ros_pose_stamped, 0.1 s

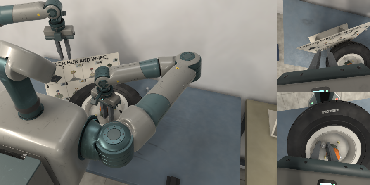R 376 -69 161, 0 0 -100, 27 96 0, 25. L 560 220 322, 0 0 -100, 34 -94 0, 27. Base. Camera -279 -412 1086, 67 20 -72, 29 -96 1
right_pose: {position: {x: 0.3758, y: -0.0695, z: 0.1610}, orientation: {x: -0.136, y: -0.991, z: -0.002, w: 0.003}}
right_gripper: {position: 0.0251}
left_pose: {position: {x: 0.5600, y: 0.2202, z: 0.3222}, orientation: {x: -0.985, y: -0.174, z: -0.001, w: 0.001}}
left_gripper: {position: 0.0266}
base: {forward: 0.0000, left: 0.0000, turn_left: 0.000}

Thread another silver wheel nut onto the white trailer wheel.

right_pose: {position: {x: 0.3757, y: -0.0695, z: 0.1613}, orientation: {x: -0.119, y: -0.993, z: -0.001, w: 0.003}}
right_gripper: {position: 0.0331}
left_pose: {position: {x: 0.5602, y: 0.2201, z: 0.3226}, orientation: {x: -0.985, y: -0.174, z: -0.001, w: 0.002}}
base: {forward: -0.0002, left: 0.0000, turn_left: 0.000}
